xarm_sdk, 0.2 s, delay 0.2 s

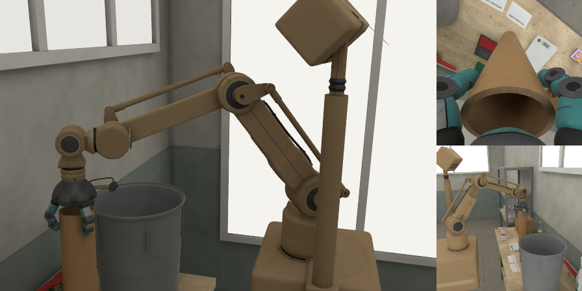R 613 278 1392, 2 1 -100, 0 100 1, 81, tips 0 -54 119, 45 26 120, -42 24 119. Camera -6 1228 1881, 24 -94 -25, -97 -25 1
arm.set_servo_cartesian([612.9, 277.8, 1392.4, 179.4, 1.0, 180.0])
arm.set_gripper_position(522)
arm.move_thumb(0.0, -53.7, 119.3)
arm.move_index(44.8, 25.9, 119.5)
arm.move_middle(-41.6, 24.0, 119.2)

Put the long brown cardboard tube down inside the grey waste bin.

arm.set_servo_cartesian([597.4, 259.7, 1494.4, 178.9, 2.6, 180.0])
arm.set_gripper_position(425)
arm.move_thumb(0.0, -36.4, 115.9)
arm.move_index(23.8, 13.9, 113.5)
arm.move_middle(-21.6, 12.0, 112.1)
